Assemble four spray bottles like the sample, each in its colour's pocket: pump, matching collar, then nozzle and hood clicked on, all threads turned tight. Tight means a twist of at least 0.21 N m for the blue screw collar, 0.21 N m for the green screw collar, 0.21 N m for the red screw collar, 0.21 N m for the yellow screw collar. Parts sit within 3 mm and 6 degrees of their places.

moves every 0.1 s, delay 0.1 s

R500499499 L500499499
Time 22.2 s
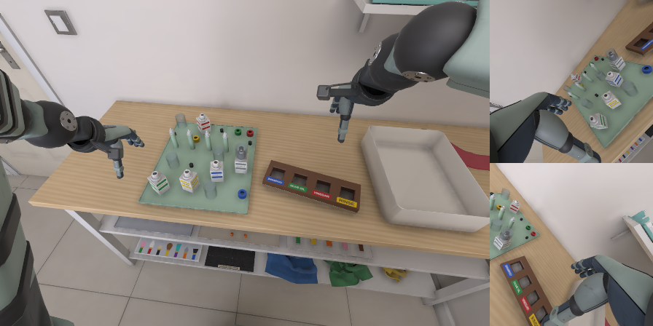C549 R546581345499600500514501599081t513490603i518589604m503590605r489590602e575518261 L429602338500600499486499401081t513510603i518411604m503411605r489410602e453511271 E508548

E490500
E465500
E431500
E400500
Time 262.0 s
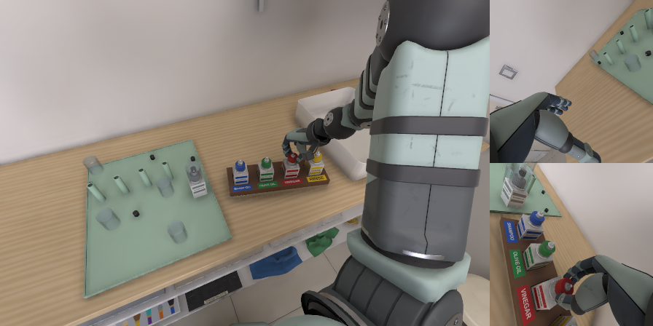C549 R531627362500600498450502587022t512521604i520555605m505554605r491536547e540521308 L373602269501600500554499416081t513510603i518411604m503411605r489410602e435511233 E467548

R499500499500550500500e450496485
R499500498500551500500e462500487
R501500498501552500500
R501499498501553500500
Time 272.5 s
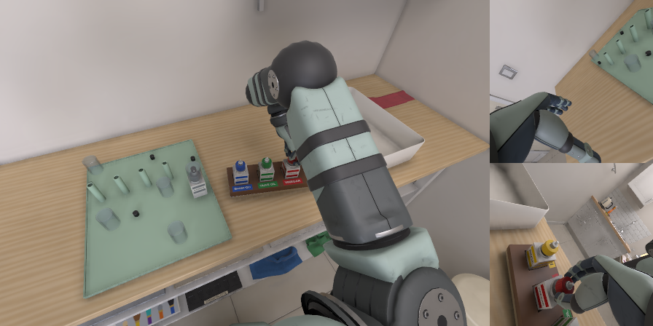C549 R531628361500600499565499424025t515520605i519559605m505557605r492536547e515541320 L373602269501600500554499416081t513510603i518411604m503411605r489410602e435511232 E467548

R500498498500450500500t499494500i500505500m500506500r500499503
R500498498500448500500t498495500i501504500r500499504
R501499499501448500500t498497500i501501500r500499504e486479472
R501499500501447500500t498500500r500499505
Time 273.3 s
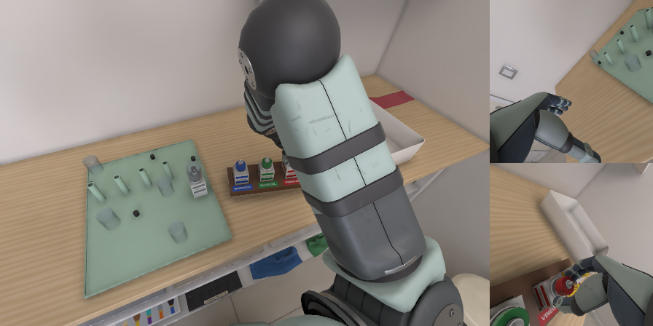C549 R531628361500600498581502559035t513515605i520563605m505563605r492534554e507524301 L373602269501600500553499416081t513510603i518411604m503411605r489410602e436511233 E467548

R501500501500447501500
R501500501500449501500e539491509
R502499501500451500500e536497511
R501499501500451500500
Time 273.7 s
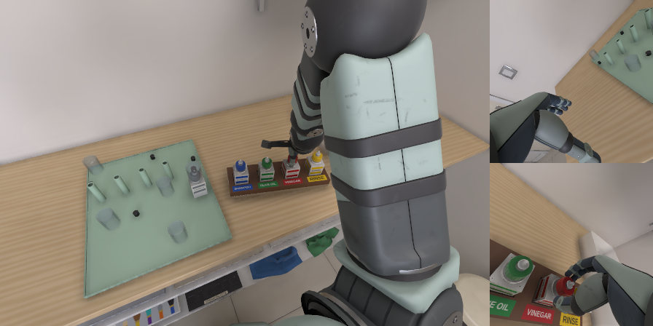C549 R531628361499600497517503599035t512515605i520563605m505563605r492534555e521518302 L373602269501600500553499416081t513510603i518411604m503411605r489410602e435511233 E467548

R500499501500450500500
R500499500500448501500
R500499499500447501500
R500499499500446501500
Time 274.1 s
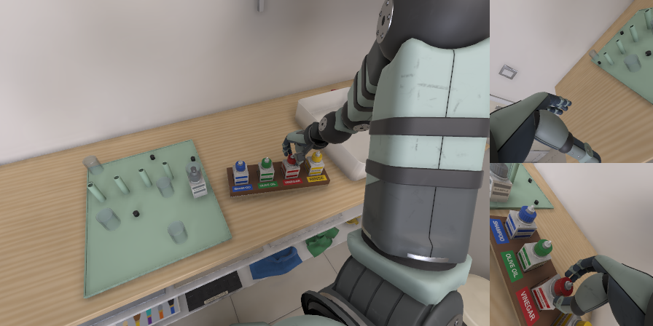C549 R531628362500600497446503584035t512515605i520563605m505563605r492534555e542520307 L373602269501600500553499416081t513510603i518411604m503411605r489410602e435511233 E467548

R499499499500446501500
R499499498500447501500
R499499497500447501500
R499499497501447500500
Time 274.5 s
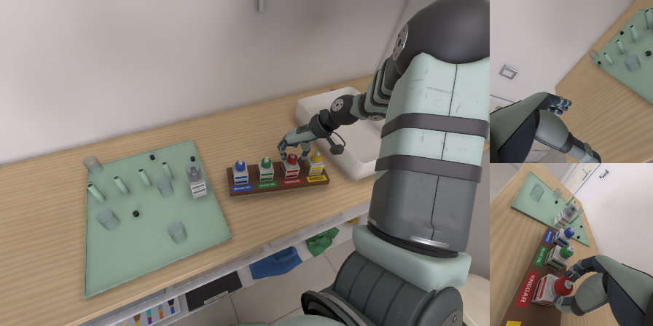C549 R531628362500600498402501521035t512515605i520563605m505563605r492534555e552530315 L373602269501600500553499416081t513510603i518411604m503411605r489410602e435511233 E467548

R500500497501448500500
R500500497500452500500
R500499497500457500500
R500499498500471500500
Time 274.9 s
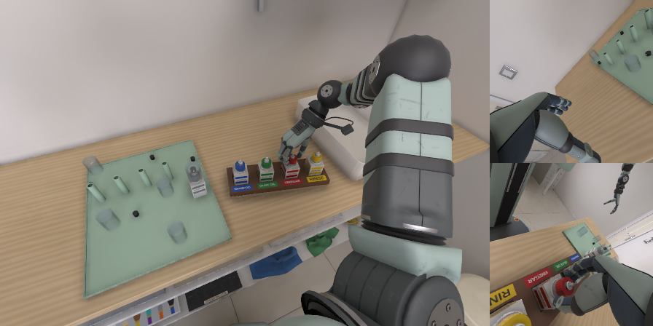C549 R531628361500600499415499447035t512515605i520563605m505563605r492534555e552542323 L373602269501600500553499416081t513510603i518411604m503411605r489410602e435511233 E467548

hold
R500499498500498500500
hold
R499499498t500501500i500499500
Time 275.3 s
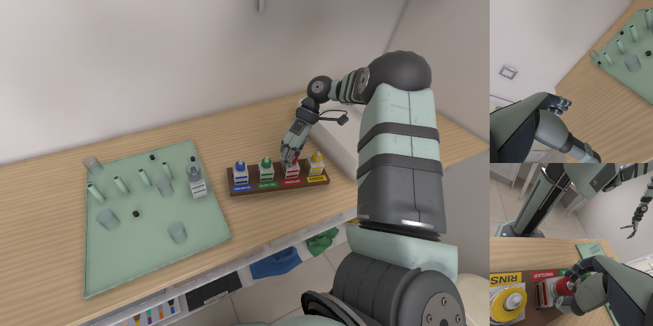C549 R531628361500600499432499427035t512515605i520563605m505563605r492534555e552547326 L373602269501600500554499416081t513510603i518411604m503411605r489410602e435511232 E467548

R499499498t500505500i500496500m500496500
R498498498t500506500i500495500m500493500
Ri500495500m500496500
Rt500505500i500495500m500496500
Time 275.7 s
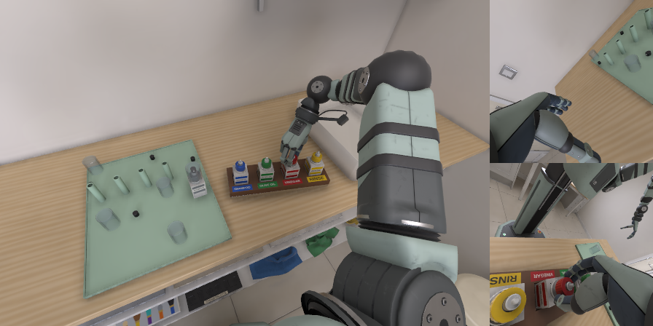C549 R531628361500600499432499427029t513519605i520560605m505560605r492534555e552547326 L373602269501600500554499416081t513510603i518411604m503411605r489410602e435511233 E467548

Rt500500499i500495500m500496500
R500499498501501501500t501506498i499498499m500498499
R500499498500512500500t501514496i499495498m500496498r500500498
R500499498500528500500t502522493i499492497m500493497
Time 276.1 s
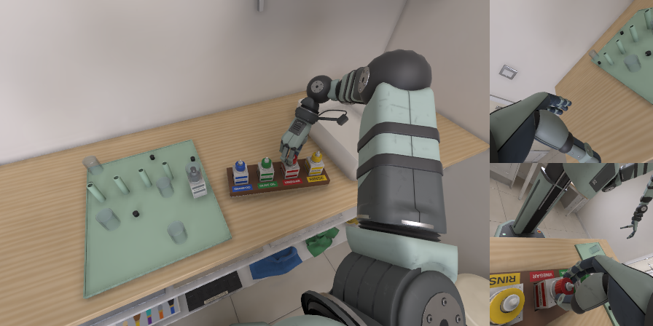C549 R531628361499600499431499428024t512520604i520556606m505556605r492534555e552547326 L373602269501600500554499416081t513510603i518411604m503411605r489410602e435511233 E467548

R500499498500541500500t502520494r500500497
R500499499500549500500m500491497
R500499500499552499500t503518495i498491498r500500498
R501499500499553499500r500500498
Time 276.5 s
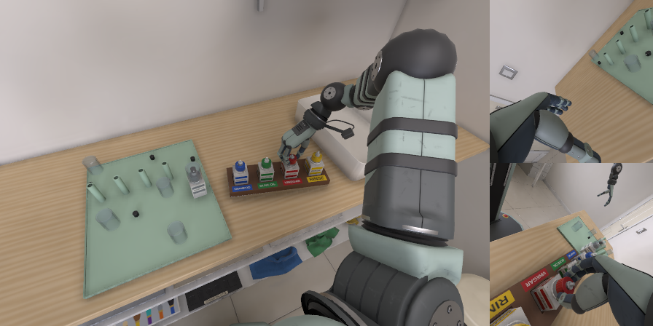C549 R530628361499600499403499474022t512523604i521556605m505557605r492534553e552537320 L373602269501600500554499416081t513510603i518411604m503411605r489410602e435511233 E467548

R501499500500553499500r500500498
R500499500501552499500
R500499500501552499500r500500498
R500499499500553499500
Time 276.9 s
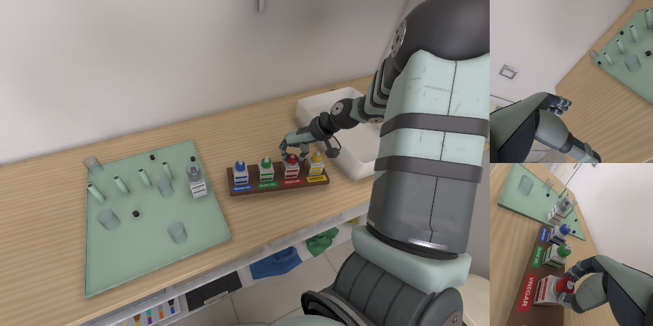C549 R531628362500600498414501550022t512523604i520557605m505557605r492534550e549525312 L373602269501600500554499416081t513510603i518411604m503411605r489410602e435511233 E467548

R500499499500552500500
R500499499501551500500t503518494i499490497r500501498
R500500498501550499500e447495487
R499500498501549499500e453500488
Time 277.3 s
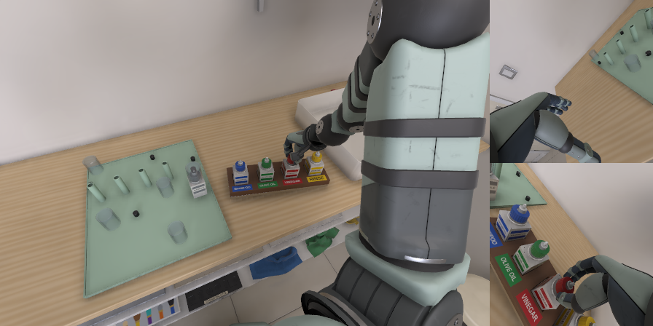C549 R531628361500600497473502596022t512523604i520557605m505557605r492534549e533519305 L373602269501600500554499416081t513510603i518411604m503411605r489410602e435511233 E467548

R500499498501549500500
R501499498501551500500r500501499
R500499499500553500500
R499500499500554500500
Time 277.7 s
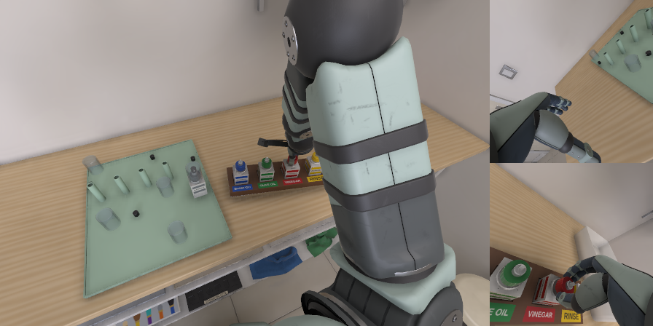C549 R531628361500600498544501590021t512523604i521556605m505557605r492535547e513520300 L373602269501600500554499416081t513510603i518411604m503411605r489410602e435511233 E467548

R500500499501554500500
R501500499501553500500
R501500499500553501500
R501500498499553501500
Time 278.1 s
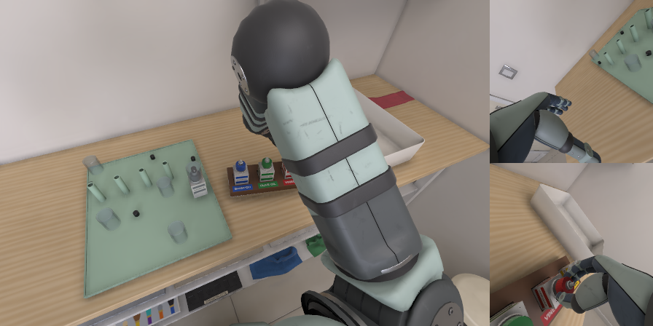C549 R531628361500600500595500532021t512523604i521556605m505557605r492536547e505527303 L373602269501600500554499416081t513510603i518411604m503411605r489410602e436511233 E467548

R501500499499553500500
R501500499500553500500
R501500499500551500500
R501500499499545501500
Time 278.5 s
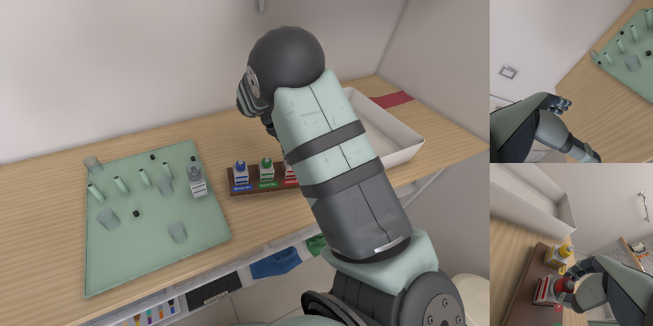C549 R531629361500600500589500455021t512523604i521556605m505557605r492536547e510536314 L373602269501600500554499416081t513510603i518411604m503411605r489410602e436511233 E467548

R501500499499533501500
R501500498500517500500
R500499498t504518494
hold
